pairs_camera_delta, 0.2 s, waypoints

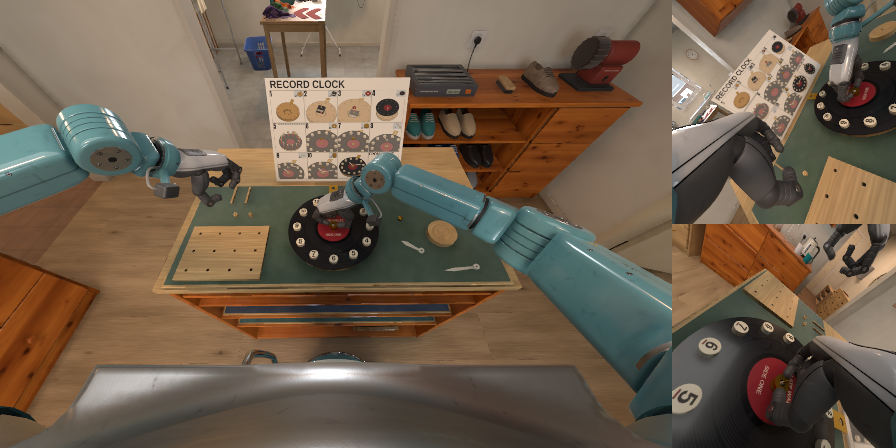R -7 4 621, 3 58 82, -98 -16 15, 10, tips 18 29 106, 18 64 107, 6 45 63. L -246 -66 505, 0 57 82, -49 72 -50, 15, tips 17 -26 106, 17 -68 108, 6 -44 74. Base. Head 0 55. Camera 551, 0 -58 -82

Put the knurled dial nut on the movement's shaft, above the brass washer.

R: position x=+1 y=+2 z=+2 rotation rx=+0.0 ry=+14.3 rz=+21.1 grip=-10 thumb thumb_x=+0 thumb_y=+6 thumb_z=-2 index index_x=+1 index_y=-9 index_z=-4 | L: position x=+0 y=+0 z=+1 grip=+1 thumb thumb_x=+0 thumb_y=+0 thumb_z=+0 index index_x=+0 index_y=+0 index_z=+0 middle middle_x=+0 middle_y=+0 middle_z=+0 | base forward=+0 left=+0 turn_left=+0.0 | head pan=-0.2 tilt=+0.1
